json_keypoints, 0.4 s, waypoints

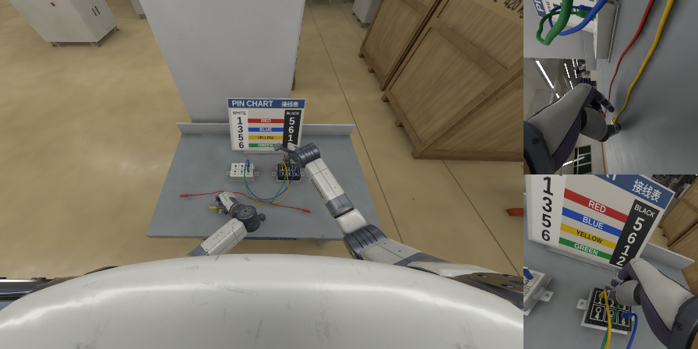R 608 -107 90, 5 27 -96, 98 -18 0, 0, tips 13 40 126, 17 54 126, 7 44 66, -10 42 58, -22 41 52. L 411 190 15, -3 72 -69, -99 -14 -10, 15, tips 15 -25 125, 15 -66 127, 7 -44 73, -10 -39 64, -21 -40 57. Base. Head 0 58. Camera 119 0 750, 53 0 -85, 0 -100 0
{"right": {"points": [602.0, -139.1, 205.6, 597.7, -104.8, 90.2, 617.4, -108.5, 90.1], "thumb": [13.3, 40.5, 125.6], "index": [16.6, 53.7, 126.2], "middle": [6.5, 44.0, 65.8], "ring": [-10.0, 41.7, 58.1], "little": [-21.9, 40.8, 52.5]}, "left": {"points": [414.8, 103.3, 98.2, 394.0, 187.6, 13.6, 428.1, 192.3, 17.0], "thumb": [14.7, -25.3, 124.9], "index": [15.4, -66.1, 126.5], "middle": [6.7, -43.8, 73.4], "ring": [-9.5, -39.1, 64.1], "little": [-21.4, -40.4, 57.2]}, "base": [0.0, 0.0, 0.000], "head": [0.001, 1.011]}

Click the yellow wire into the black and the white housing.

{"right": {"points": [602.1, -139.4, 204.6, 597.6, -105.3, 89.2, 617.4, -108.9, 89.1], "thumb": [16.0, 51.0, 122.7], "index": [18.4, 42.1, 122.8], "middle": [6.5, 43.4, 66.4], "ring": [-10.2, 42.2, 58.6], "little": [-21.6, 40.8, 52.3]}, "left": {"points": [414.3, 106.8, 107.1, 390.3, 187.5, 18.9, 432.2, 193.4, 23.3], "thumb": [14.8, -20.2, 123.6], "index": [14.8, -72.7, 125.1], "middle": [6.7, -44.1, 74.2], "ring": [-9.5, -40.1, 65.1], "little": [-21.5, -39.3, 59.4]}, "base": [0.0, -0.2, 0.000], "head": [-0.002, 1.010]}
